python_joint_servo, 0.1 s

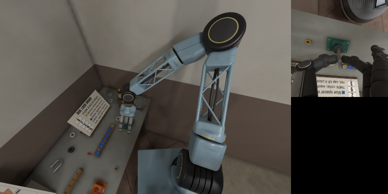R joints 20 44 70 132 -57 42 -78, 422 309 97, -4 12 -99, -98 20 7, 7, tips 0 -17 157, 30 99 175, 0 13 160, -30 95 176. Torso joints 452. Base. Camera 17 200 819, 64 -3 -76, -4 -100 0
arm.servo_j([0.354, 0.771, 1.222, 2.311, -1.001, 0.729, -1.362])
arm.gripper.move(0.007)
arm.move_thumb(0.000, -0.017, 0.157)
arm.move_index(0.030, 0.099, 0.175)
arm.move_middle(0.000, 0.013, 0.160)
arm.move_ring(-0.030, 0.095, 0.176)
torso.move(0.452)
base.move(0.000, 0.000, 0.000)

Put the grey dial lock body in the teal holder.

arm.servo_j([0.287, 0.793, 1.198, 2.254, -0.953, 0.826, -1.374])
arm.gripper.move(0.000)
arm.move_thumb(0.000, -0.013, 0.155)
arm.move_index(0.030, 0.100, 0.175)
arm.move_middle(0.000, 0.007, 0.156)
arm.move_ring(-0.030, 0.096, 0.176)
